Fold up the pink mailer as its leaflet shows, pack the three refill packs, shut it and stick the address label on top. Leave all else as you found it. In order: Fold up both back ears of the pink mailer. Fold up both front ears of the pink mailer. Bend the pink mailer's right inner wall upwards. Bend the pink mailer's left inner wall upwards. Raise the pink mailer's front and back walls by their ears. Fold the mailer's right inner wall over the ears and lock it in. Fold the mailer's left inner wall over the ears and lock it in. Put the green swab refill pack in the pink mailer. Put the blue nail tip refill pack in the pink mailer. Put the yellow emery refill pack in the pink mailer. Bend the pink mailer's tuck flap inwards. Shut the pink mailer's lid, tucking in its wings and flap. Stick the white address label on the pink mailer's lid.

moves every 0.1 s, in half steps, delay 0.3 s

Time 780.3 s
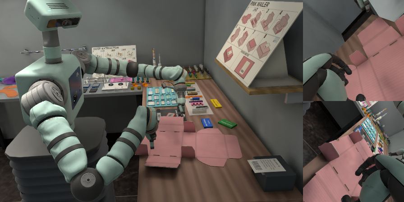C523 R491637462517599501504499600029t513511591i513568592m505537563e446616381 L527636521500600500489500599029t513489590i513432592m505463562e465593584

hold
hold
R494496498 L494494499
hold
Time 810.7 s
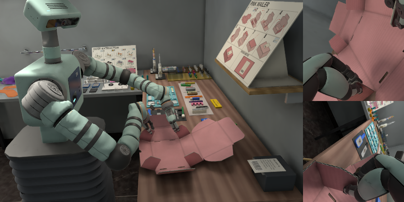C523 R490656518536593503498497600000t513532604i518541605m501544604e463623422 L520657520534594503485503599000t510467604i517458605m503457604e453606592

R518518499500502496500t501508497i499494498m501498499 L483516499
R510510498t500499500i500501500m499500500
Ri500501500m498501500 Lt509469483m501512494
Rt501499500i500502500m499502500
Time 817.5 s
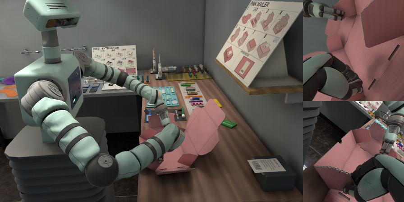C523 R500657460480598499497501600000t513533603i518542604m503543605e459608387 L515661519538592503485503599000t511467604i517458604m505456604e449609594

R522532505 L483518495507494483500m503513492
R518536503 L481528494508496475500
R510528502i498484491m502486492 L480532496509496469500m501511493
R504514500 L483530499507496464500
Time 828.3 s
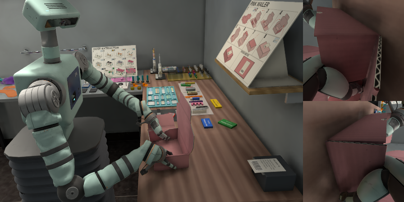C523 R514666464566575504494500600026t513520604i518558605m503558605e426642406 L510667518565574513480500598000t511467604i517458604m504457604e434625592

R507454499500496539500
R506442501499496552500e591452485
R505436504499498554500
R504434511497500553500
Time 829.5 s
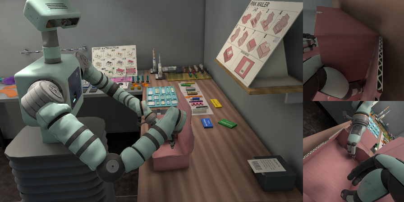C523 R513648475503600500500500600019t513525604i518556605m503556605e460622408 L510667518565575513480500598000t511467604i517458604m504457604e434625592

R498538499 Lt504475489i499518490m500506497
R498520499 L500502500t501491497i500506497m500502499
R498510499 L501500498t500501500i500499500m500499500
R498508499 L502490496t500501500i500498500
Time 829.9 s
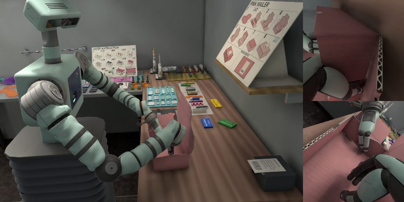C523 R512665479499600500502500600022t513522604i518556606m503557605e455628414 L510667518565575513480500598000t511467604i517458604m504457604e434625592

Ri500501500 L502474496t500499500i499500500
L500440500498500499500t500499500i500500499m500499500
R499508497 L497414507496502505500t500501499i500498500m500497500
L494412513491504516500t501508499i500490500m500491500
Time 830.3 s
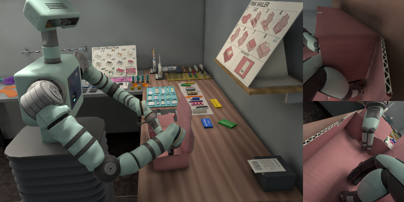C523 R512667480500600500502500600022t513522604i518556605m503557605e455629415 L510667518565575513480500598001t511470605i517456605m504456605e434625592

L490424518486506527500t501515499i500482500m500486500
Ri500502500 L487442525481508540500t501513500i501484501m500486501
L485454530474510550500
L483460534471508553500e507430534
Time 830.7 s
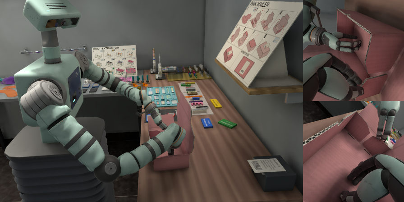C523 R512668479500600500502500600022t513522604i518556605m503557605e455629415 L510653519563577511481502598004t511470604i517455604m504454604e438616597

Rt499501501 L483462539471506553500t500501500e497456523
Rt500503500i500499500 L485466546469500547500m500499500
Rt500507499i500496500m500498500 L486470557467490540500
Rt499500500i500499500m500500501 L488474573469474532500
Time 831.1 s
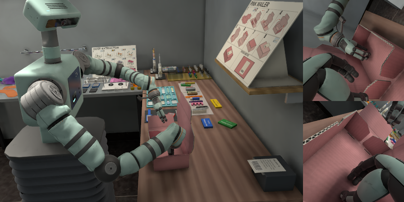C523 R512668479500600500502500600022t513522604i518557605m503557605e455629415 L505641525533594491485514598033t512484604i518438605m504439605e442598606

Rt499499500 L491480581473464523500
Ri500502500m500501500 L493490556484474513500
L497496518495490502500
R499508497 L500498500
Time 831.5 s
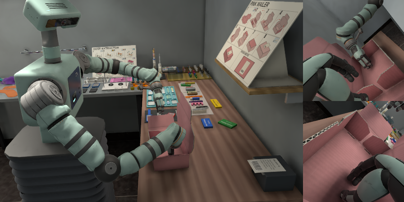C523 R512668479500600500502500600020t513523604i518555605m503556605e455629415 L501635537506595470471531591034t512484604i518438605m504438605e435594613

Ri500502501m501502501
L500502504499500502500
L497522538490498502500
L495544567480498500500
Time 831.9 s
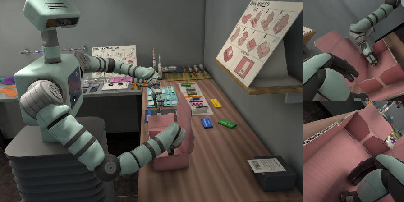C523 R512668480500600500502500600022t513522604i518556605m503556605e455629415 L500634544505593463459536584034t512484604i518438605m504438605e428593616

Rt499499501 L495562557475498498500
L499574528475498498500e478588466
L502578494477500499500e488600447
Rm499502500 L505568469478500499500t501502500i500497500m500497500e499588441
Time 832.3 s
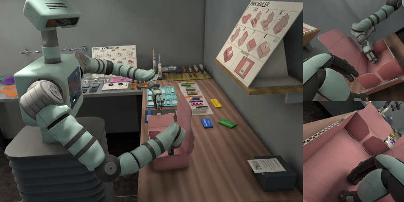C523 R512668480500600500502500600022t513522604i518556605m504556605e455629415 L500639551505590456458542580034t512484604i518438605m504438605e424598616

Ri500503500 L512524457482500497500e509560449
Rm499501500 L521480452487502494500t500502500e518534464
L517460444488506493500t500504500i500496500m500496500
Rm500499500 L512460438487510490500t500503500i500498500m500498500
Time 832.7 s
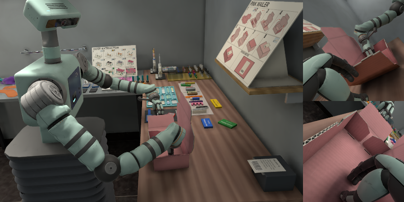C523 R512667480500600500502500600022t513522605i518556605m504557605e455629415 L500654552506580440458557571035t512485604i518437605m504437605e421618606

Ri500500501 L510468432489514484500t500506500i500495500m500495500
L512478427489518480500t500502500i500498500m500497500
Rt498500500 L514492423488520477500t500506500i500493500m500493500
Ri499500500 L516504422491520476500i500493500m500495500
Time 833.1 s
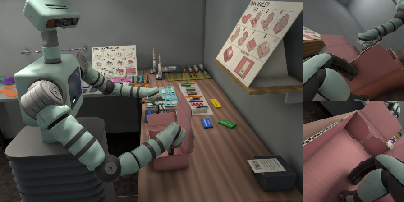C523 R512667480500600500502500600024t513522605i518558605m503558605e455629415 L504649540507572431465566566043t513488604i518433605m504433605e425623599

L517518431498514484500i500493500e537522435
L515528445509504495500t500499501i500498500m500502500
Rt499500499i500499500 L509522465525500502500t500498500i500502500
L503512482540500504500t500496500i500501500m500503500
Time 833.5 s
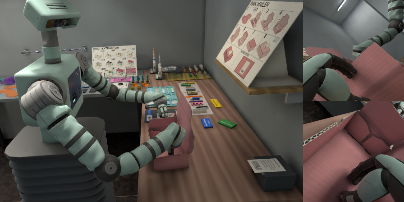C523 R512667480500600500502500600023t513521605i518557606m503557605e455629415 L507647524508565424486576564054t513493604i518428606m504427605e433628588

Ri501499500 L500508489548500505500t500501500i500504500m500503500
Rt499501500 L500508489550498506500t500501500i500504500m500505500
L501512492546500505500
Rt499502500 L500518496541500505500i500504500m500505500
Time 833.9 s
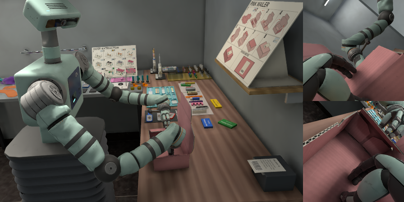C523 R512667480500600501502500600024t512521604i517557606m503557605e455629415 L509652516507577436489564576053t513493604i518426606m504428605e438628584

L499522497535500504500i500504500m499500500
Rt500502500 L500524500525500502500i500504500
L499526502514500502500i500502500
L498528504t500492500i500504500m500503500
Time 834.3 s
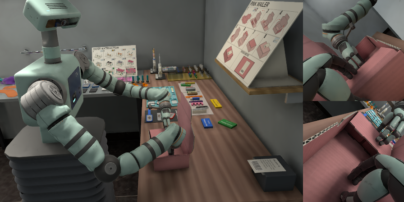C523 R512667480500600501503499600023t512521604i517557606m503557605e455629415 L509656515503594466486534593050t512494604i518431606m504431605e445620588

L498526504
Ri501498499 L498522506i500505500m500504500
L498512506t500494499i500506499m500505499
L498504506t500494499i500507499m500505499
